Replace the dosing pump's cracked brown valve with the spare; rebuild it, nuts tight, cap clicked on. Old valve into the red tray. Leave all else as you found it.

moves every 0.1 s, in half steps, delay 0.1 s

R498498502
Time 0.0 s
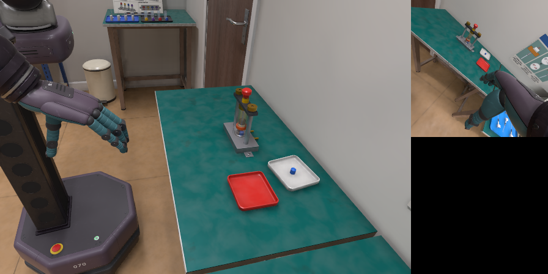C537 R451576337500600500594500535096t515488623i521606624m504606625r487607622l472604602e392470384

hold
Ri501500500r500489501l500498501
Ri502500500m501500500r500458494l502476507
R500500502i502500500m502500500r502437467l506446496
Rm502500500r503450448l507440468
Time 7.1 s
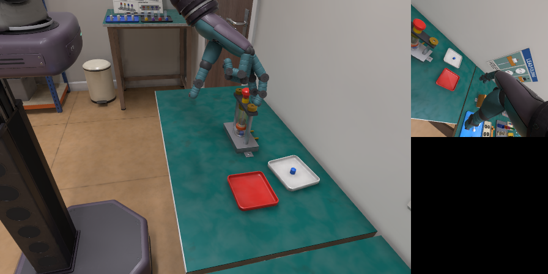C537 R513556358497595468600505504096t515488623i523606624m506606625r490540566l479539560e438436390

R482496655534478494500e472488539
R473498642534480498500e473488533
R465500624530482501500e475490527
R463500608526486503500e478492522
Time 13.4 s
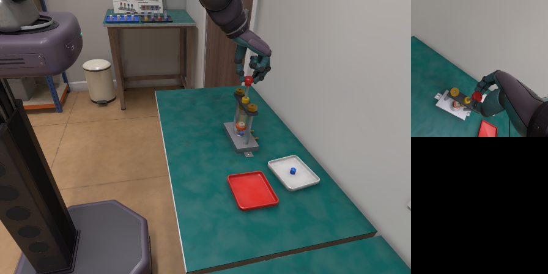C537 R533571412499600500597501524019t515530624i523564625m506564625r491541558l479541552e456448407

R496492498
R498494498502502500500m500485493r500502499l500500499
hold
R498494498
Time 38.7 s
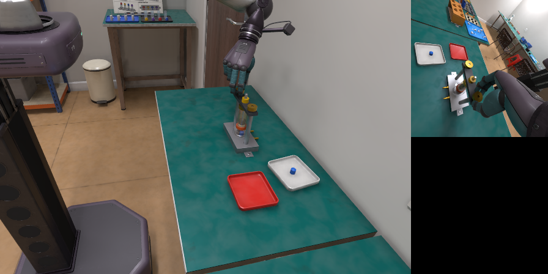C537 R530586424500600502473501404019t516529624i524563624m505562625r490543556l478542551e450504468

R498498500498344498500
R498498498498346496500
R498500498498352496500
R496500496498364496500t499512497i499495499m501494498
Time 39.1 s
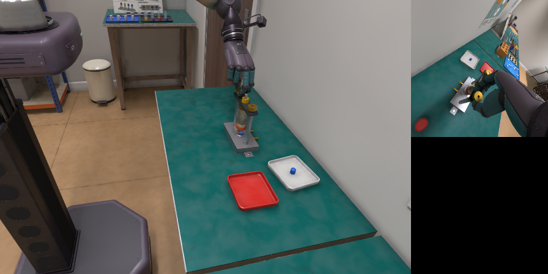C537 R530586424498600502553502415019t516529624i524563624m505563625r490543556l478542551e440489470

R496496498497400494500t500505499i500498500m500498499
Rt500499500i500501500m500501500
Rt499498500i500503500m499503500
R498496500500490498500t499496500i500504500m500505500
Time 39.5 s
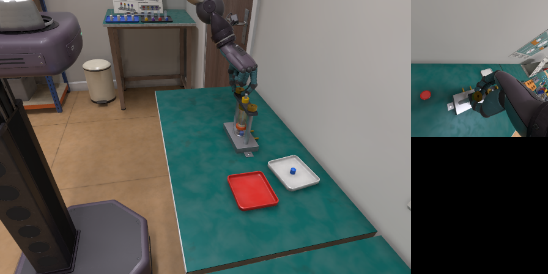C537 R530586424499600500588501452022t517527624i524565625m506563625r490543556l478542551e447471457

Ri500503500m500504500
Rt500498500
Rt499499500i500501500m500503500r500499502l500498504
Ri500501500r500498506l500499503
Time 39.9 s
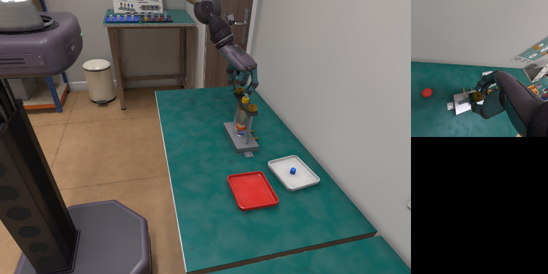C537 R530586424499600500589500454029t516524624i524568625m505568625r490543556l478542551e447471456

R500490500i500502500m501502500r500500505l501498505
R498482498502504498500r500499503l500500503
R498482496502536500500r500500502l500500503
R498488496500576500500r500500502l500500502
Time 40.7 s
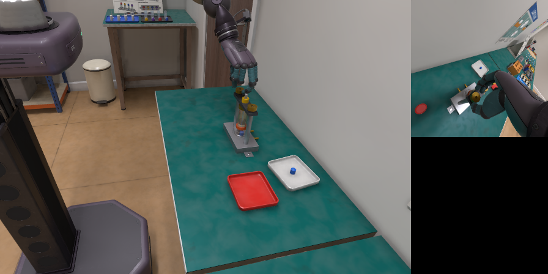C537 R530584424499600501557502418031t515524624i524570625m506570625r490541564l478540558e439491472

R498498496498656500500r500499501l500499501
R496500496498656502500r500499501
R496500496498656502500
R496498496498656504500
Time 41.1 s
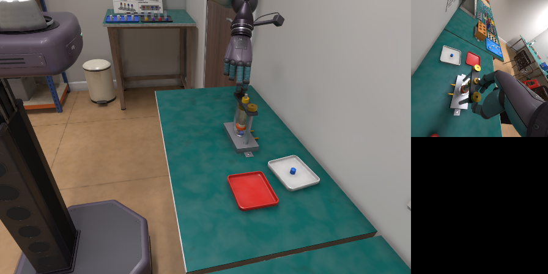C537 R530584425501600501469501405031t515524624i524570625m506570625r490540566l479539559e454508466

R495498494500656504500
R495496494500654504500
R497496494502654502500e590480384
R497496494502656502500e573454388
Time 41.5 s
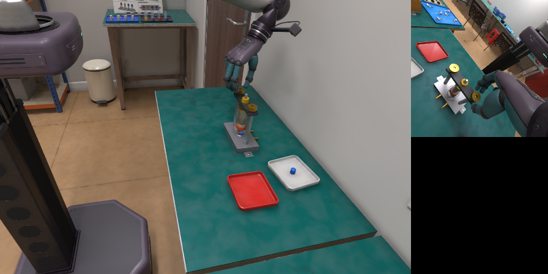C537 R530584425501600500413501450031t515524624i524570625m506570625r490540566l478539559e468510453

R498494496504656502500
R498494498504656502500
R500494498504656502500
R500496498502656502500
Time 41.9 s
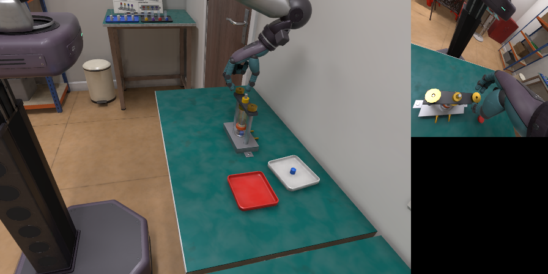C537 R530584424501600499405501530031t515524624i524570625m506570625r490540566l478539559e476503439

R500496498502658502500
R498498498502658500500
R498496498502656500500
R498498498502654500500
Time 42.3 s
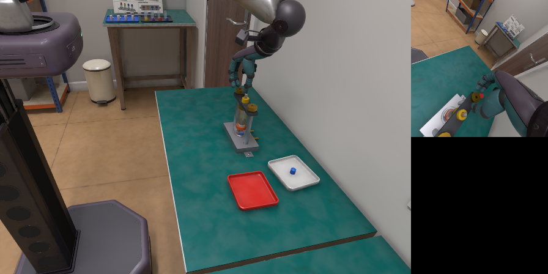C537 R530583424500600499469501595031t515524624i524570625m506570625r490540566l478539559e474490438

R498498496502654500500
R498498496502654500500
R497498494500656500500e420444567
R495498494500656500500
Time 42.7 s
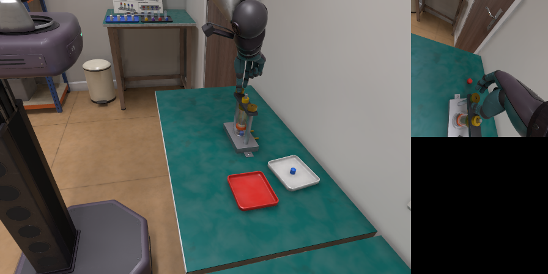C537 R530583425499600501550500587031t515524624i524570625m506570625r490540566l478539559e464479445

R495498494498656500500e404462578
R496498496498654498500
R496496496498624498500
R496496498498580496500
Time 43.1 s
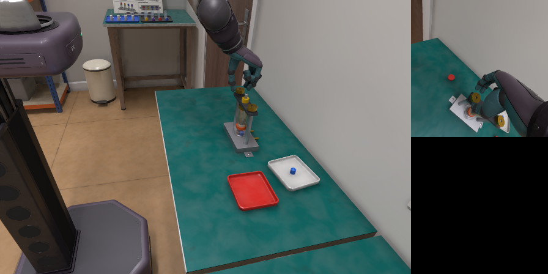C537 R530584424499600501598501521031t515524624i524570625m506570625r490540566l478539559e451473455

R498496496
hold
hold
hold
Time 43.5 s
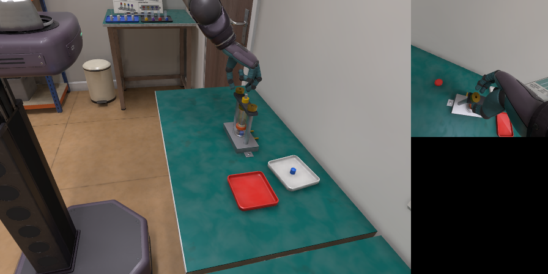C537 R530583424500600500600500496031t515524624i524570625m506570625r490540566l478539559e448471456

Rm500499500
R500508498t500504500i500497500m500495500
R500516498
R498516498500498500500t500504500i500497500m500495500
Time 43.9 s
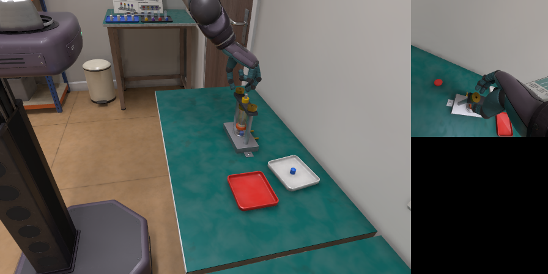C537 R530584424500600500600500497026t515527624i524568625m506566625r490540566l478539559e448472457

R498510498500496500500t500504500i500497500m500495500
R498504498502494500500t500499500i500497500m499500500
R498502498i500497501m500501500
R498502498500494500500i500497501
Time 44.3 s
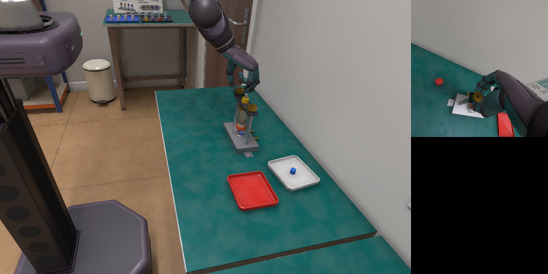C537 R530586424500600500600500499024t515526624i524565625m506566625r490540566l478539559e449474457

R500500498500486500500t500499500i500495500e504512504
R500498498500450500500t500505499i499498499m500498499
R498498498500406500500t501510498i499496498m500495498r500500497l501500498
R500498496500372500500t501511497i499496498e574538456
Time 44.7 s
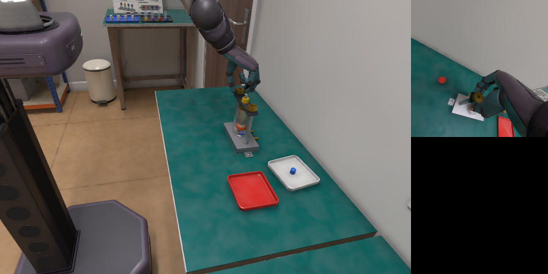C537 R530586425500600500598500520021t516528624i524563625m506565625r490540565l479539559e452476457

R500498496502356500500t500511497i499495498m500495498r500500497l501501497
R500498496502350500500t499513497r500500497
R498498496502346500500t499515496i499495498m500495498r500500497l500500498e587552429
R498496496502346500500t499517495r500500497l500500498
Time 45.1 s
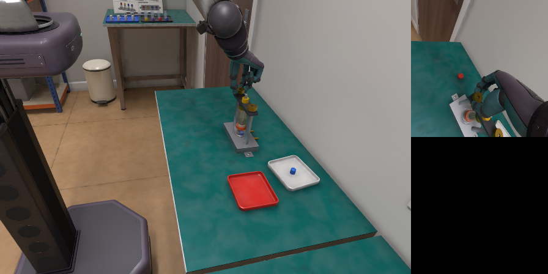C537 R530586425500600499564501577020t517527624i523562624m506563624r490540562l479540556e461481450

R500496496502344500500i499495499r500500497l500500498
R500498496502346502500l500501498
R500498496502346502500r500501497l500501498
R500498498502346502500t497516495i499494498l500501498e541578468
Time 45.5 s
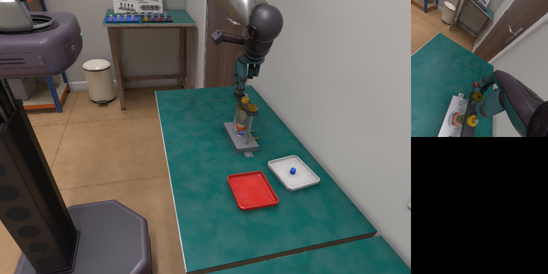C537 R530586424501600499476501597019t517529624i523563625m507563624r490540558l479540553e474492439

R500498498502346502500
R500498500500346502500t497515496i499493498r499501499l500501499
R498498500500346502500
R498498500500346500500
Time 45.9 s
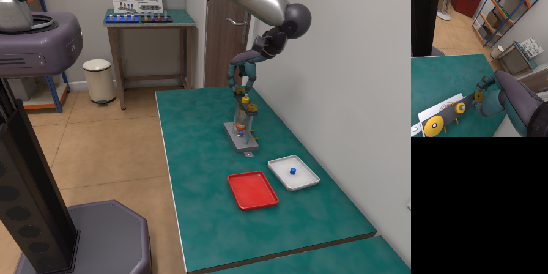C537 R530586424501600500412500548019t516529624i523563625m507564624r490541557l478542551e477503438

R498498502500344500500m499493498r500502499
R498498502500344500500
R498498502498344500500
R498498502498346500500
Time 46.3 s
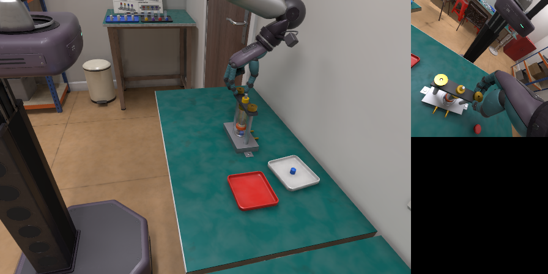C537 R530586424501600501405501468019t515529624i523562625m506563624r490543556l478542551e472508448

R498498502498346500500
R498498502496344500500
R498498502496344500500e380480601
R496498502496342500500e373486594
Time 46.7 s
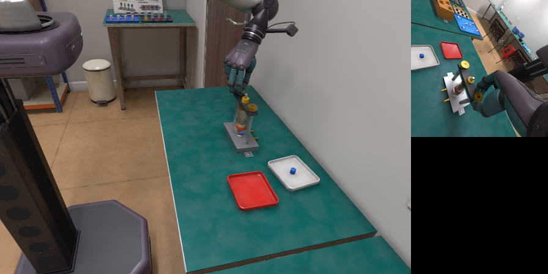C537 R530586424501600502459502409019t515529624i523562625m506563625r490543556l478542551e456505464

R496498502496344500500
R496496500498344498500
R496498500498346498500t497515495
R496498496498350498500
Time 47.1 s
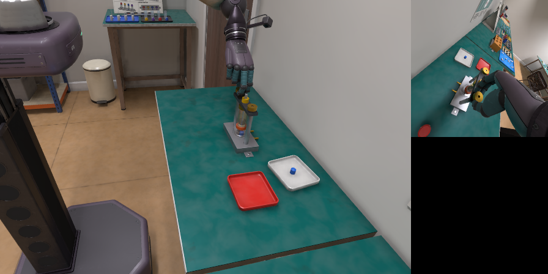C537 R530586424499600502530502405019t515529624i523563625m506564625r490543556l478542551e443501472

R496500496498358496500t498513496i500494498m500494498
R496498496498392496500t500506498i500497499m500497499
R496496498497432494500t501500500i500501500m500501500
Rt500498500i499503500m500503500
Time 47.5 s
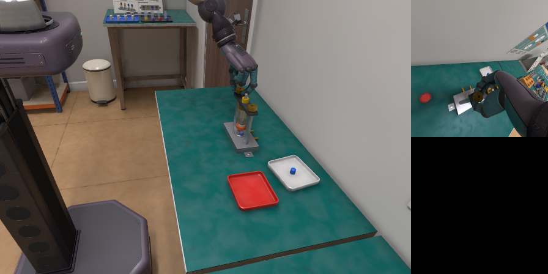C537 R530586424498600501585502447020t515528624i524562625m506563624r490543556l478542551e444477462

Rt499496500i499505500m500505500
R498496500m500505500
Rt500498500m500503500
Ri500502500r500499502l500500502
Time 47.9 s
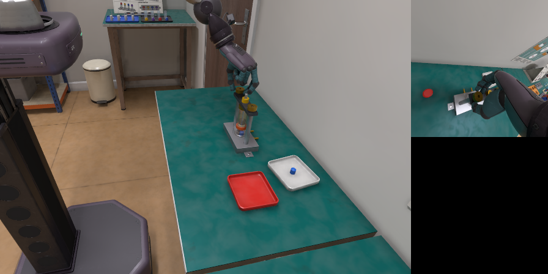C537 R530586424500600500589500455029t515524624i523567625m506569624r490543556l478542551e447471456

Rt500499500i501502500r500498506l501498505
R498492498m501501501r500499504l500499503
R498482498500502500500r500497504l501498505
R498480496500530502500r500498504
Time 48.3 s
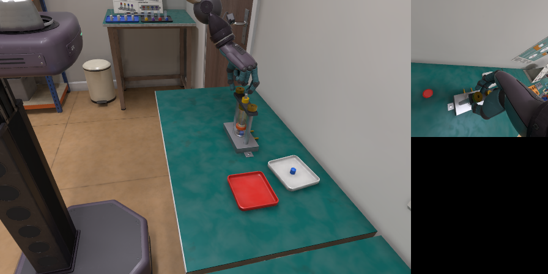C537 R530585424500600500589500455031t515524624i524570625m506570625r490541561l478540555e447470456

R500486496500568502500e444612600
R500492500500606500500l500500502e440668619
R500494504500630498500r500501502
R500494502498644498500
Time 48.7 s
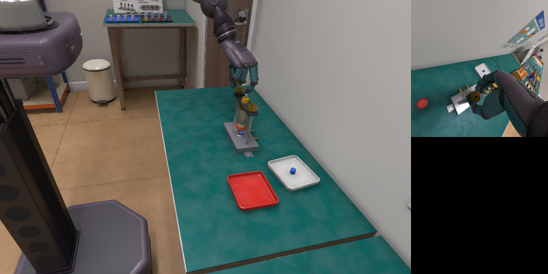C537 R530583424499600501560502420031t515524624i524570625m507570625r490539565l479539559e439489471

R498496500498652500500
R498498498498656500500
R496498496498656502500
R495498494498656502500
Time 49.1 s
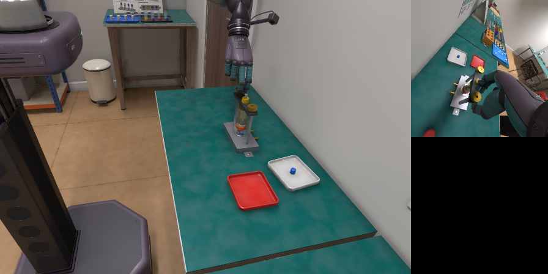C537 R530583425501600502483502402031t515524624i524570625m507570625r490540566l479539560e448506470

R495498494498656504500
R497498494500656504500
R497498494500656504500
R497496494502654504500e592484382
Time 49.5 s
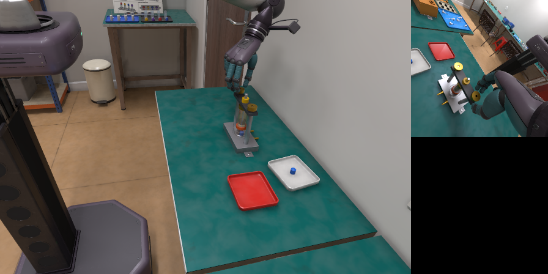C537 R530584425501600500415501447031t515524624i524570625m507570625r490540566l479539560e467510454

R497494494502654502500e577458387
R498494496502656502500
R500494496502656502500
R500496498504656502500
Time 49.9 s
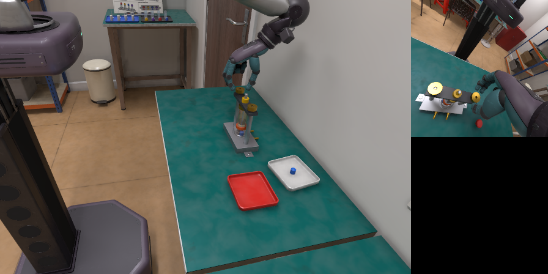C537 R530583424501600499404501526031t515524624i524570625m507570625r490540566l479539560e476503440

R500496498504656500500
R500496498504658500500
R498496498502656500500
R498496498502656500500
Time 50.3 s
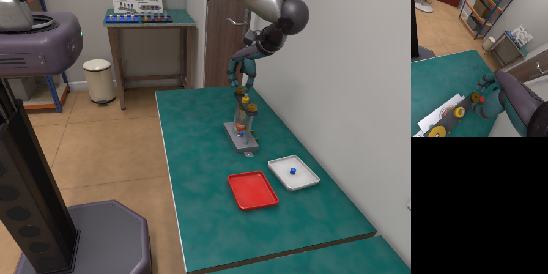C537 R530583425500600499455501589031t515524624i524570625m507570625r490540566l479539560e475493437

R498498496502656500500
R498498496502656500500
R498498496502654500500
R498498496500654500500
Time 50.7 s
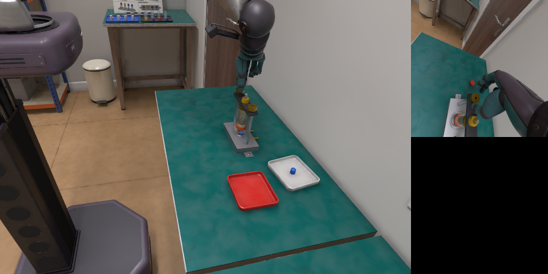C537 R530583425500600500537500593031t515524624i524570625m507570625r490540566l479539560e468482443

R495498494500654500500e411452572
R495498494500656500500
R495498494498656498500
R496496496498634498500e422466546
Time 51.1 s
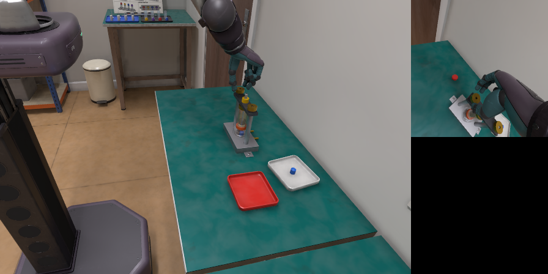C537 R530583425499600501594501535031t515524624i524570625m507570625r490540566l479539560e454475453

R496496496498590496500
hold
hold
hold
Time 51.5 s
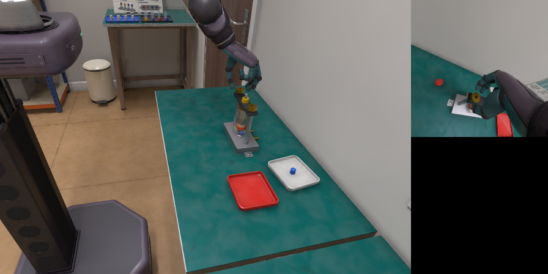C537 R530583424500600500600500497031t515524624i524570625m507570625r490540566l479539560e448472457

hold
R500498498500500500500
hold
hold
hold
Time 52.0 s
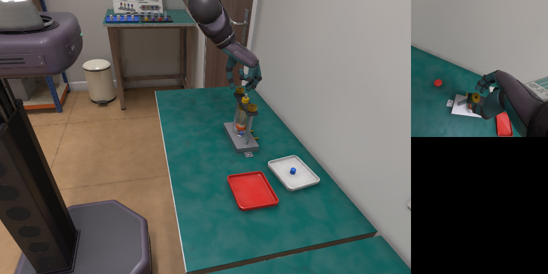C537 R530583424500600500600500496031t515524624i524570625m507570625r490540566l479539560e448472457

R498510498t500504501i500497501m500495500
R498518498
R496518496500498500500t500504500i500495500m500495500
R498510498500496500500t500506500i500493500m500494500
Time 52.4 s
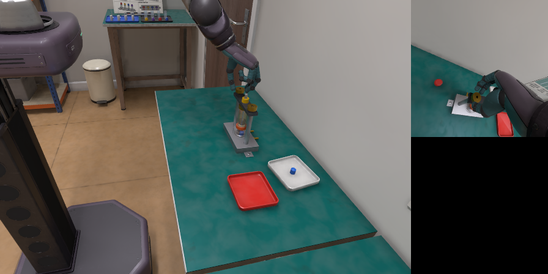C537 R530585424500600500600500497024t515527625i524566626m507565626r490540566l479539560e448474458

R498504496500494500500i500494500
R498502498500494500500t500500499m500500499
R498502498500494500500t501506498i499497499m500497498
R498502498500486500500t501512497i498495498m499494498r500500497l500500497
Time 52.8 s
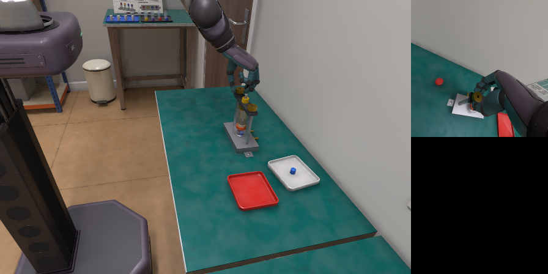C537 R530585424500600500600500499021t515527625i524563626m507564626r490540566l479539560e448474458

R498500496500448502500t501516496i498493497m499492497l501500497
R498500496500406502500r500500497e554532474
R500500496500370500500t501514496r500500497l501501498
R500500496502354500500m500493498l501501498
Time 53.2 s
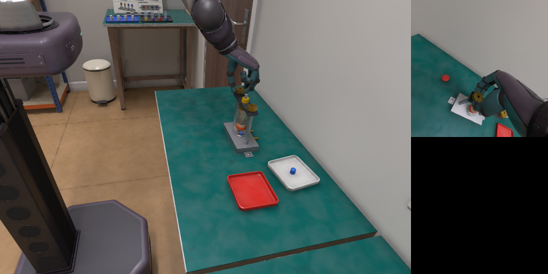C537 R530586424499600499593501537019t515529624i523563625m506563625r490540562l479540556e454478455

R498498498502346500500r500500497l500500498e593548428
R498498496502344500500t500515496m500495498r500500497l500500498
R498500496502344500500
R498500496502344502500t499515495r500501498l500501498
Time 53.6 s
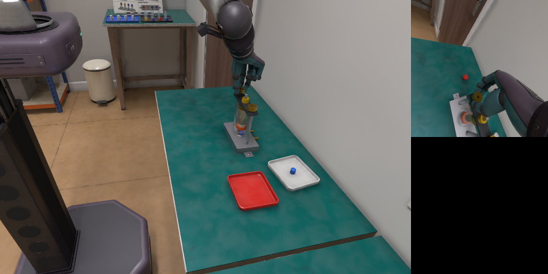C537 R530586424500600499535501594019t516528625i523562625m506562625r490540559l479540554e468485445

R498500496502344502500e559572448
R498500496502344502500
R498500496502344502500t498515496r499501499l500501499
R498500498500344502500
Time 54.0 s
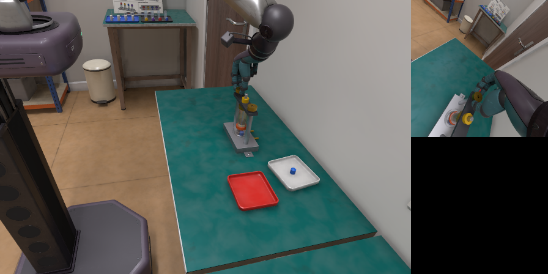C537 R530586424501600500464501593019t516529624i523563625m506562625r490541558l479541552e474493439

R498500498500344502500
R498500500500344502500r500501499l500500499e505552508
R498500500500344502500
R498500500500344500500
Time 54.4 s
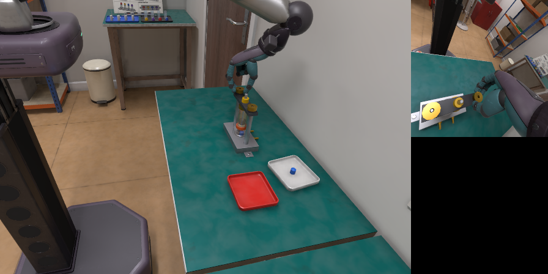C537 R530586424501600500403500526019t514529624i523562625m506563625r490542556l478542551e477504439

R500500500498344500500
R498500502498344500500
R498500502498342500500
R498500502498342500500
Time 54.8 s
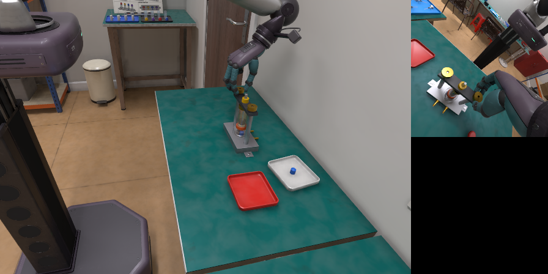C537 R530586424501600501416502446019t514529624i523562625m506563625r490542556l478542551e468505452

R498500502496342500500e383490613
R498498500496350500500e376502605
R496490500496388500500e400508579
R496482500
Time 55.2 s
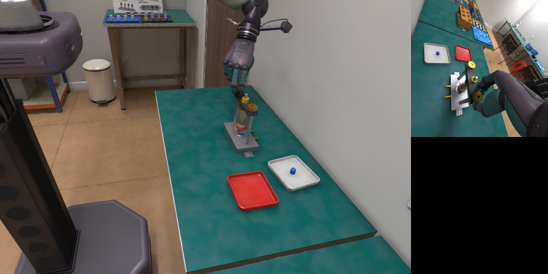C537 R530586424500600502472501404019t514529624i524563625m506563625r490542556l478542551e455504464

R498474498
R498470498
R498474498
Rt500509498i499495499m501495499r500501499
